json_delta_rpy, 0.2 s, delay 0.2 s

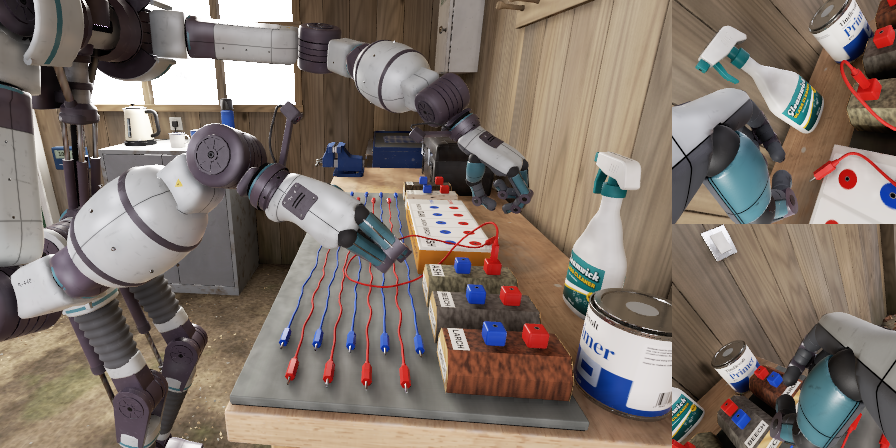R 666 -385 169, 73 35 -58, 43 -90 0, 4, tips 24 41 133, 26 76 135, 9 54 93. L 892 -85 133, 23 13 -97, -75 66 -9, 3, tips 24 -41 133, 26 -76 135, 9 -54 93. Base. Camera 634 -880 377, -9 94 -33, 100 9 0

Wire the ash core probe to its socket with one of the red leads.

{"base": {"forward": -0.1, "left": 0.0, "turn_left": 0.0}}
